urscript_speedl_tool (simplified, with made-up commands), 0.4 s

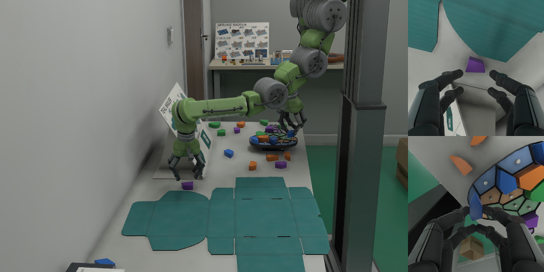R 341 673 1942, 14 97 18, -76 -1 65, 19, tips 18 -17 146, 18 18 146, -18 6 142, -18 -6 142. L -87 716 1629, -5 97 23, -98 0 -20, 47, tips 19 32 147, 18 -32 147, -18 -32 147, -18 31 147. Base. Camera 769, -1 34 94, 100 3 0

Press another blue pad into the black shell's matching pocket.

right: speedl(in_tool([0.000, -0.006, 0.003, -0.02, 0.00, -0.10]), a=5)
right: rq_move(246)
right: set_thumb([0.000, 0.000, 0.000])
right: set_index([0.000, 0.000, 0.000])
right: set_middle([0.000, 0.000, 0.000])
right: set_ring([0.000, 0.000, 0.000])
left: speedl(in_tool([0.000, 0.000, 0.000, 0.00, 0.00, 0.00]), a=5)
left: rq_move(159)
left: set_thumb([0.000, 0.000, 0.000])
left: set_index([0.000, 0.000, 0.000])
left: set_middle([0.000, 0.000, 0.000])
left: set_ring([0.000, 0.000, 0.000])
set_base([0.000, 0.000, 0.000])
